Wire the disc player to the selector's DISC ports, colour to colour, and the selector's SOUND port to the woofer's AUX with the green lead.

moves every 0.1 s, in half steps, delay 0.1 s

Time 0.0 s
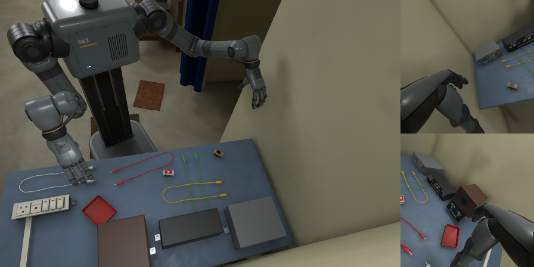C556 R421697333499600500556501417096t517487622i529606624m506607625r482607621e390712409 L579690427500600499444501583096t517513622i529394624m506393625r482393621e514690502

hold
L488506499495500496500
L472514496486500492500
L452526493480500487500
L438532492475500483500
L425538489472500481500
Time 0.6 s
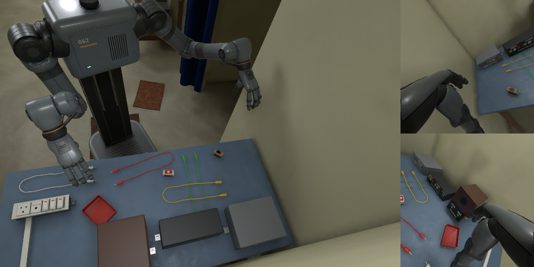C556 R421697333499600500556501417096t517487622i529606624m506607625r482607621e390712409 L572693425508599488445514582096t517513622i529394623m506393625r482393621e506695505

L419542487470500479500
L413546485470500479500
L410550485469500481500
L410550485472500481500e362478552
L407550485472500481500e387450569
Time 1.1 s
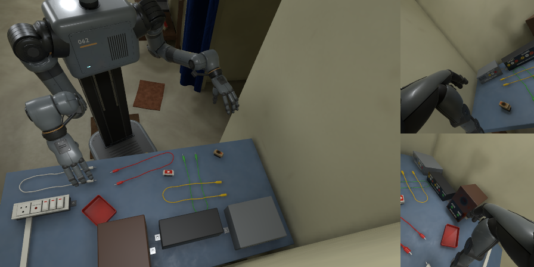C556 R421697333499600500556501417096t517487622i529606624m506607625r482607621e390712409 L550705421526589462450546573096t517513622i529394623m506393625r482393621e469705512

L404550486471502482500e394446554
L406550484472502483500e401452529
L405550481472502483500
L405550481472502483500
L407550483475502483500
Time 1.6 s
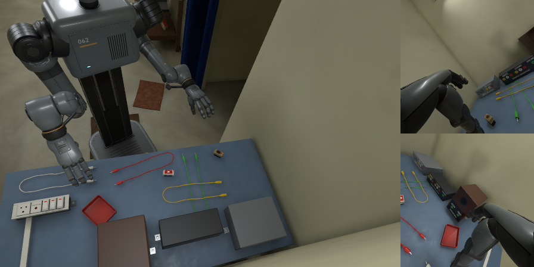C556 R421697334499600500556501417096t517487622i529606624m506607625r482607621e389712409 L525717416540571442460571559096t517513622i529394623m506393625r482393621e439693522

L408550484475502483500
L408552484474500485500
L408552484474500485500e496498499
L411546484477502484500e524510509
L417544486478502486500e547520514
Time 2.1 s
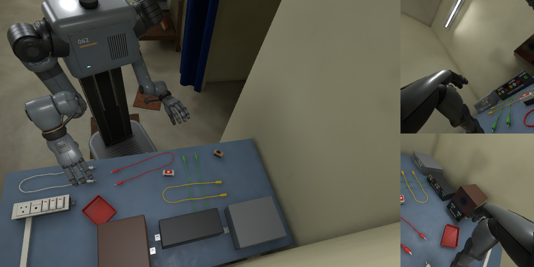C556 R421697333499600500556501417096t517487622i529606624m506607625r482607621e389712409 L501730411550549428472587540096t517513622i529394623m506393625r482393621e429687522

L432538490481502488500e552524508
L446532491486502492500e546524500
L464520494491500495500e531518496
L482508496497500498500e514508498
Le503502500
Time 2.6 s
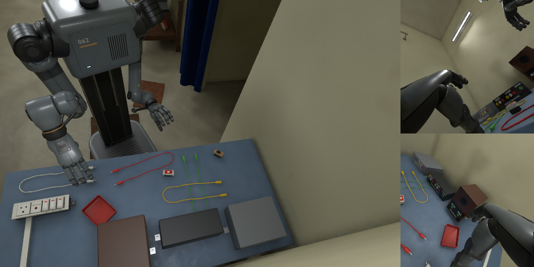C556 R421697334499600500556501417096t517487622i529606624m506607625r482607621e390712409 L486737409553534423480594528096t517513622i529394623m506393625r482393621e440692523

hold
hold
hold
hold
B500500503
B500500509
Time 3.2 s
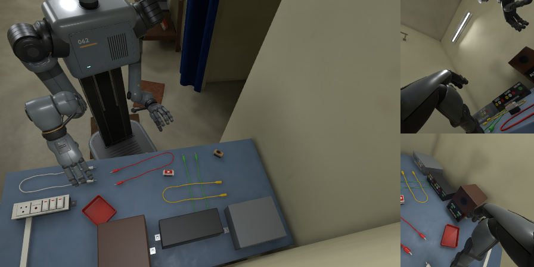C556 R421697334499600500556501417096t517487622i529606624m506607625r482607621e390712409 L486737408553534423480594528096t517513622i529394623m506393625r482393621e440693523

B500500517
B501500523
L502500501 B501500529
B501500534
B500500540
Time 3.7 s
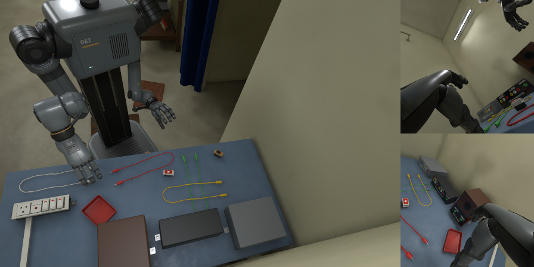C556 R429697334499600500561501421096t517487622i529606624m506607625r482607621e393712408 L489737413558535426479594527096t517513622i529394623m506393625r482393621e436693525

R502500501 B501500544
B501500550
B501500555
B501500560
B501500564
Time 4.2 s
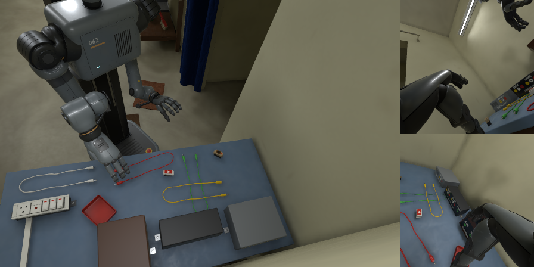C556 R451697339499600500574501433096t517487622i529606624m506607625r482607621e402712405 L496737427570535437474594523096t517513622i529394623m506393625r482393621e425692528

L500500503 B501500568
R502498501 B501500572
B502500575
B502500578
B502500581
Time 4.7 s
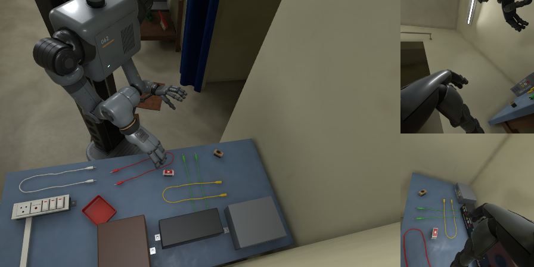C556 R481697353499600500589501454096t517487622i529606624m506607625r482607621e417712404 L502737450583535457469594516096t517513622i529394623m506393625r482393621e407692529

B501500584
B501500585
B502500586
L500500500 B502500587
B502500588
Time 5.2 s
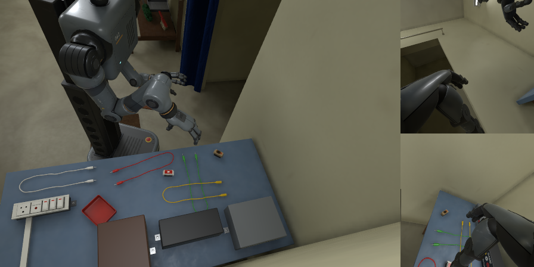C556 R510697379499600500599501483096t517487622i529606624m506607625r482607621e434712408 L501737477592535484466594506096t517513622i529394623m506393625r482393621e387692524

B502500588
B502500587
B501500586
B501500585
B502500583
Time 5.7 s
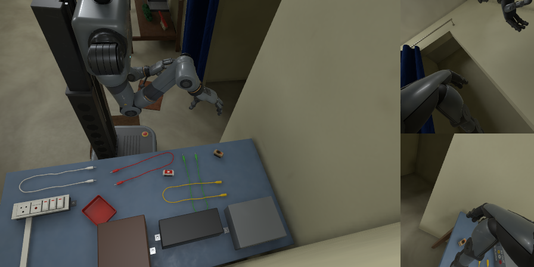C556 R532697414499600499599501515096t517487622i529606624m506607625r482607621e450712418 L492737504593535514466594495096t517513622i529394623m506393625r482393621e369692512

B502500581
B502500578
B501500575
B501500571
R498500499 B501500567
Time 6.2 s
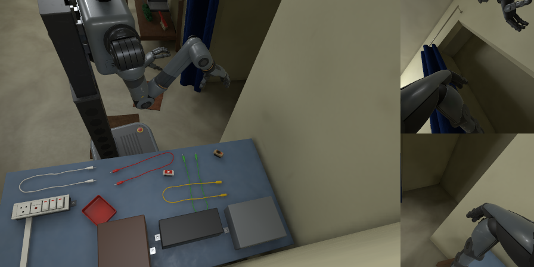C556 R540697451499600499590501543096t517487622i529606624m506607625r482607621e461712430 L476737526584535541469594485096t517513622i529394623m506393625r482393621e355692497

B502500563
B501500558
B501500553
B501500548
B501500543
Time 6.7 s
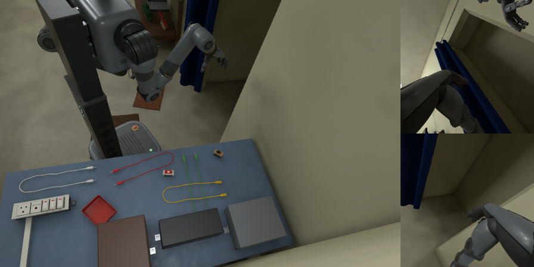C556 R539697480500600499578501563096t517487622i529606624m506607625r482607621e466712442 L459737538573535559473594478096t517513622i529394623m506393625r482393621e349692483

R501500498 L501500498 B501500538
B501500532
B501500525
B500500519
B500500513
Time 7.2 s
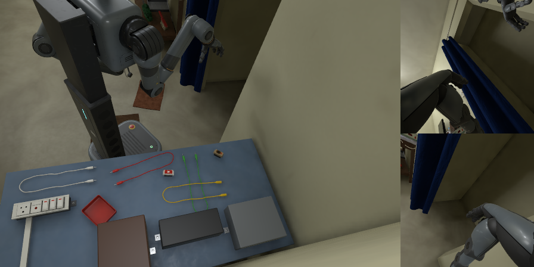C556 R536697497500600499569501573096t517487622i529606624m506607625r482607621e469712449 L449737544564535568476594475096t517513622i529394623m506393625r482393621e347692474

R500500497 L501500498 B500500508
B504500502
L502500501 B515500500
B531500499
L505502507500500500500 B544500500
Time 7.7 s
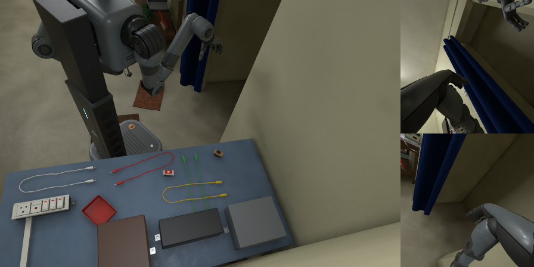C556 R536696500500600499567500574096t517487622i529606624m506607625r482607621e470712452 L448737545563534570477594475096t517513622i529394623m506393625r482393621e348693474

B549500500
B545500501
B533500501
B516500500
B504500498
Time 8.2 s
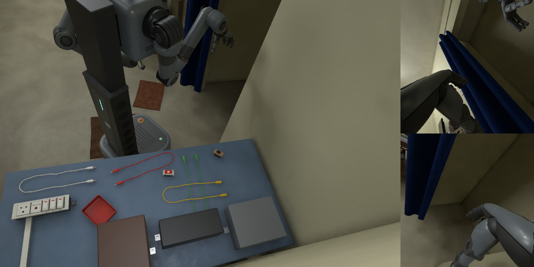C556 R552698519499600499567502574096t517487622i529606623m506607625r482607621e485712469 L464738564563535570477594474096t517513622i529394623m506393625r482393621e363693491

B500500493
B502500486
B505500479
R505502504 B507500474
B509500470
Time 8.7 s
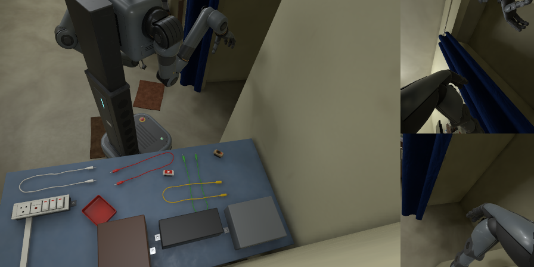C556 R554697515500600499569501572096t517487622i529606623m506607625r482607621e486712469 L467737563565534568477594475096t517513622i529394623m506393625r482393621e365693495

B510500465
R500500497 B511500460
B513500454
L503502500 B514499449
B515499444
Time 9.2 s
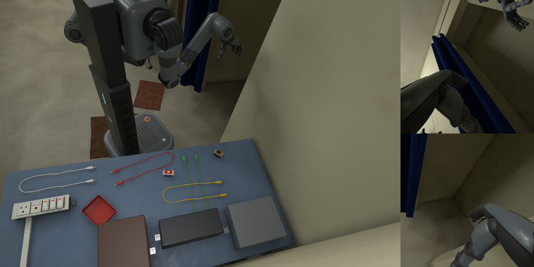C556 R562697502500600499578501562096t517487622i529606623m506607625r482607621e489712465 L482737562574534559473594479096t517513622i529394623m506393625r482393621e372693508

B516499441
B518499438
B519499433
R501500498 B520499429
B521499426
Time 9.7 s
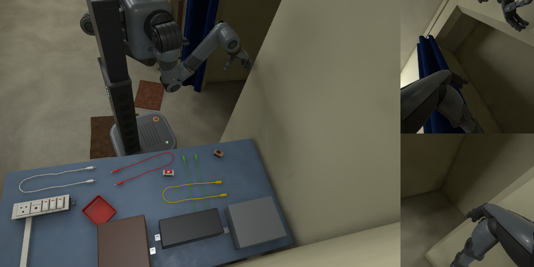C556 R571697479500600499590501543096t517487622i529606623m506607625r482607621e491712459 L507737554585534541469594485096t517513622i529394623m506393625r482393621e387693526

L501498498 B521498423
B522498420
B523498418
B523498417
B523498415
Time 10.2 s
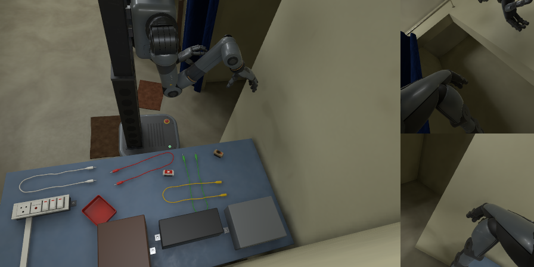C556 R574697446499600499599501515096t517487622i529606623m506607625r482607621e492712450 L535737537593534514466594495096t517513622i529394623m506393625r482393621e411693545

L500500500500502500500 B524498414
B525498414
B524498413
B524498413
L498500499 B524498414
